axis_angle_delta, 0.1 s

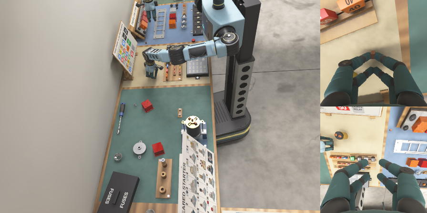R 400 -346 1081, 0 0 -100, -21 -98 0, 22, tips 19 -19 131, 19 19 131, -19 16 131, -19 -16 131. L 500 -75 808, 7 -6 -100, 58 82 -1, 2, tips 19 7 130, 19 -11 131, -19 -5 130, -19 5 130. Base. Camera 487 1196 2124, 1 -60 -80, -97 20 -16

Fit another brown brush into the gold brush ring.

right position: 0.0 0.0 0.0; gripper: 2.2; thumb: 0.0 0.0 0.0; index: 0.0 0.0 0.0; middle: 0.0 0.0 0.0; ring: 0.0 0.0 0.0
left position: 0.0 0.0 2.0; rotation: 0.50 0.75 0.43 0.1; gripper: 0.0; thumb: 0.0 -1.3 -0.7; index: 0.0 2.4 -1.3; middle: 0.0 1.9 -1.1; ring: 0.0 -1.9 -1.1
base: 0.0 0.0 0.0
